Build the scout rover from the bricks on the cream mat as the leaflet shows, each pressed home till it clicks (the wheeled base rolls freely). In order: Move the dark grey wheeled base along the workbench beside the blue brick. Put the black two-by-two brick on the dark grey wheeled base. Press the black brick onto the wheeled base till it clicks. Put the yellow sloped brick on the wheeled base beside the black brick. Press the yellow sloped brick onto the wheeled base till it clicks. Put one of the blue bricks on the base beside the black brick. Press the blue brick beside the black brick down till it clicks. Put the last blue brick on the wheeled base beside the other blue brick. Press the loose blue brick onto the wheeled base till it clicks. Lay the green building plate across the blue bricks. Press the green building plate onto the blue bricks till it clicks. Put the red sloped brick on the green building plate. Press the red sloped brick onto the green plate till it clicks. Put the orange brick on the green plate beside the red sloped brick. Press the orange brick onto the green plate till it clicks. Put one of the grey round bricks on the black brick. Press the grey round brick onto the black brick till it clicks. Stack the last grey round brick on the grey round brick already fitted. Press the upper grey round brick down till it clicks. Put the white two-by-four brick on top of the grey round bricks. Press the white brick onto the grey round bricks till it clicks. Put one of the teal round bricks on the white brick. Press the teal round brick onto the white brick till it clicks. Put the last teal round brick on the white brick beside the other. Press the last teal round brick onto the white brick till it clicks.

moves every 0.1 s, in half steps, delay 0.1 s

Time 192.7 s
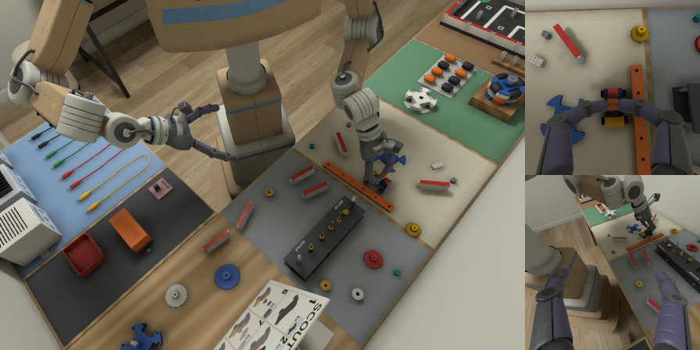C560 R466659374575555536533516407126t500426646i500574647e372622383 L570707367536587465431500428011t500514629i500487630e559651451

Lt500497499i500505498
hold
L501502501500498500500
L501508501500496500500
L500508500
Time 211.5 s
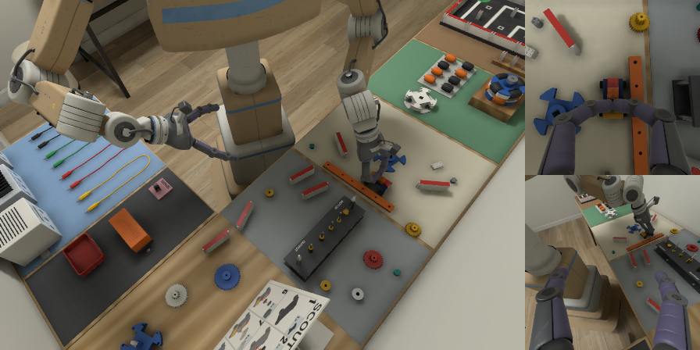C560 R466658375576555536533515407126t500426646i500574647e372622383 L567710368532589468431499427000t500507628i500494629e562651451

L500524506t500491494i500518489
L501526504t500490494i500519489
L503526506i500518491
L503522509t500491496
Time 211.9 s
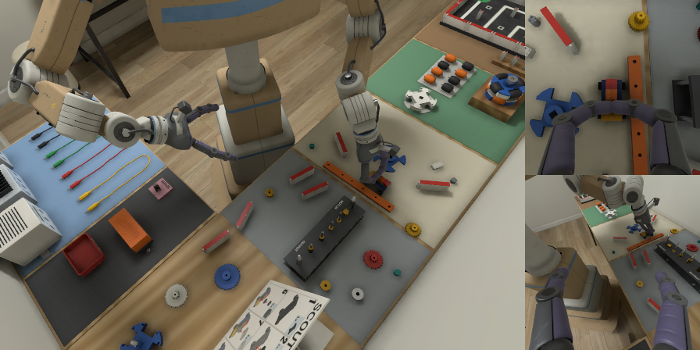C560 R466659375576555536533515407126t500426646i500574647e372622383 L567710367532589468431499428000t500506626i500495626e561651451

L503512509
L503500506
L504488504
L504480504
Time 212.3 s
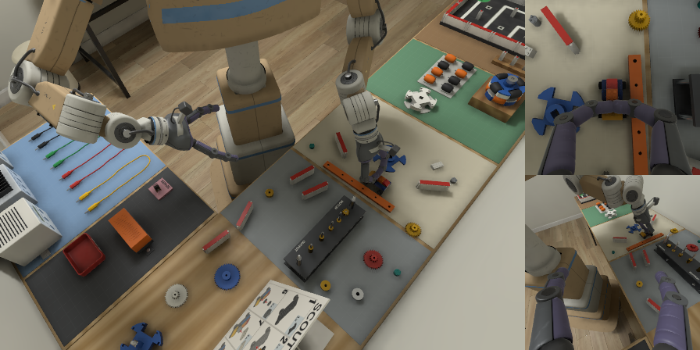C560 R466659374575555536533516407126t500426646i500574647e372622383 L567710368532589469431500428000t500507628i500496628e562651451

L501480504t500489493i500517488
Lt500489493
hold
hold
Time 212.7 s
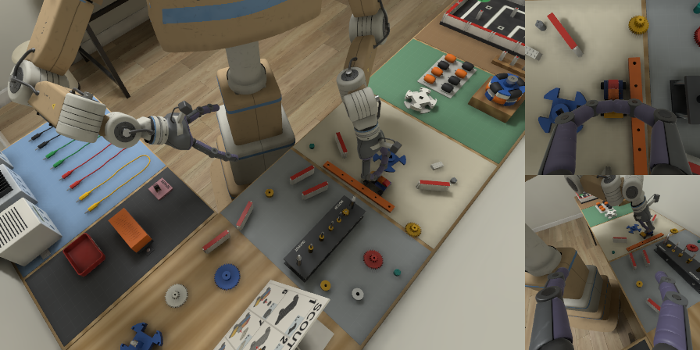C560 R466659374576555536533516407126t500426646i500574647e372622383 L567707368532589468431499428000t500507628i500496629e563650451

hold
L510484502500502500500t500490494i500516489
L525470501500508500500t500497497i500507494
L558472498499526499500t500508501i500492500
L592480496499544499500t500514503i500483502
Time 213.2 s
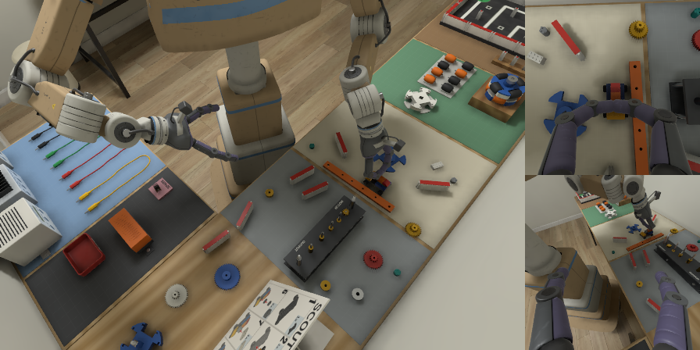C560 R466659374576555536533516407126t500426646i500574647e372622383 L571704368531589467427499431000t500508628i500496629e563651455

L610490498497552497500t500513503
L613496501496552498500t500507501e464504479
L617502503497554497500
L620506500497558497500i500499500
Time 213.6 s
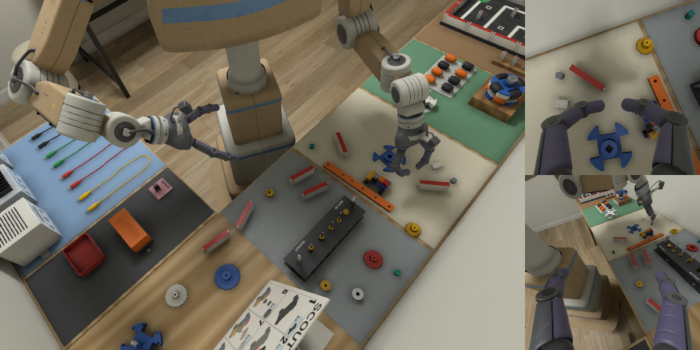C560 R466659374576555536533516407126t500426646i500574647e372622383 L595702367517588456406500465024t500521631i500480631e556652451

L610512498497554500500
L599518498496550501500t500499500
L574524500496540501500i500501500
L538530503497526500500
